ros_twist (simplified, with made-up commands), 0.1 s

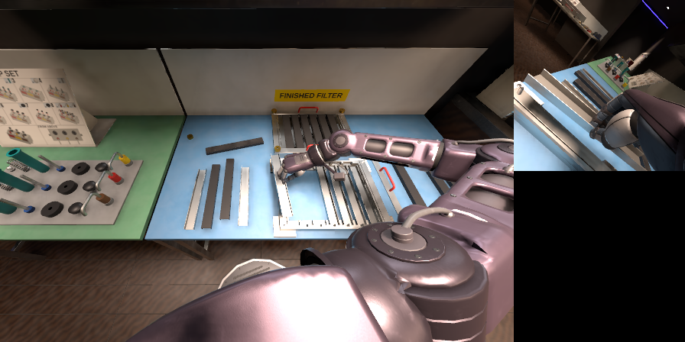R 358 -215 91, 6 22 -97, 27 94 22, 0, tips 12 36 103, 20 44 105, 5 44 105, -9 35 48, -18 34 43. Base. Head -20 56. Camera 117 -28 575, 53 -19 -83, -34 -94 0

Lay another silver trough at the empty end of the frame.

twist: {linear: {x: -0.050, y: -0.114, z: -0.090}, angular: {x: 0.06, y: -0.05, z: 0.00}}
gripper: {position: 0.000}
thumb: {thumb_x: 0.000, thumb_y: 0.000, thumb_z: 0.000}
index: {index_x: 0.000, index_y: 0.000, index_z: 0.000}
middle: {middle_x: 0.000, middle_y: 0.000, middle_z: 0.000}
ring: {ring_x: 0.000, ring_y: 0.000, ring_z: 0.000}
little: {little_x: 0.000, little_y: 0.000, little_z: 0.000}
cmd_vel: {linear: {x: 0.000, y: 0.000}, angular: {z: 0.00}}
head: {pan: 0.00, tilt: 0.00}
